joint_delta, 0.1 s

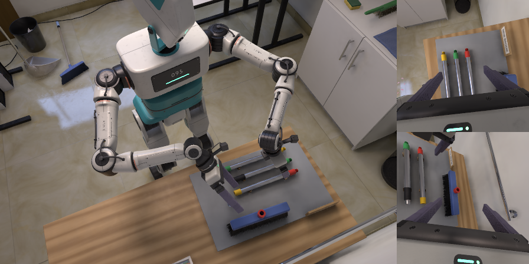R joints 79 27 -79 100 -134 65 3, 618 -12 246, 66 31 -68, 74 -39 54, 128. L joints 90 28 -96 78 76 -97 -49, 556 241 159, 5 34 -94, 99 -15 0, 128. Torso joints 372. Base. Camera 859 -273 1309, -45 22 -87, 48 87 -3

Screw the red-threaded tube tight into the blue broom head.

R436484542513433460634500 L500500500500500500500500 B500500500
